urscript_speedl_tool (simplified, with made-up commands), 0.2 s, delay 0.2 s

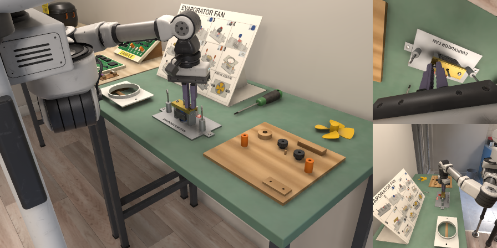R -12 418 880, 0 100 1, -96 0 29, 8. Base. Camera 483, -3 48 88, 100 6 0

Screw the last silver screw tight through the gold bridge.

speedl(in_tool([-0.001, -0.002, 0.000, -0.01, -0.02, 2.02]), a=5)
rq_move(203)
set_base([0.000, 0.000, 0.00])
